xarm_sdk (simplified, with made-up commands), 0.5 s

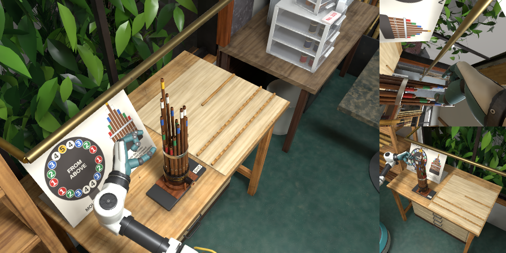R 495 -555 316, -43 -89 -13, 83 -45 31, 29, tips 15 18 125, 15 81 125, 6 43 74, -9 40 66, -21 39 59. Base. Camera 139 -11 1136, 24 -60 -76, -93 -37 0
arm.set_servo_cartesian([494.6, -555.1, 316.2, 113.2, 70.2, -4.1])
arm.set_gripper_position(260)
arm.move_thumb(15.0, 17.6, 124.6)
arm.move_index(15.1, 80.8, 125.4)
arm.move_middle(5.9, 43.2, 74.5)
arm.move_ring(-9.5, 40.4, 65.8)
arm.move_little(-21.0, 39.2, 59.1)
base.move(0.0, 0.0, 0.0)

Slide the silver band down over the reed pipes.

arm.set_servo_cartesian([490.2, -552.7, 306.0, 115.9, 46.3, -11.1])
arm.set_gripper_position(98)
arm.move_thumb(14.9, 26.4, 124.6)
arm.move_index(15.2, 66.6, 125.6)
arm.move_middle(6.0, 44.1, 74.3)
arm.move_ring(-10.5, 40.4, 65.8)
arm.move_little(-21.0, 39.2, 60.1)
base.move(0.1, 0.1, 0.0)
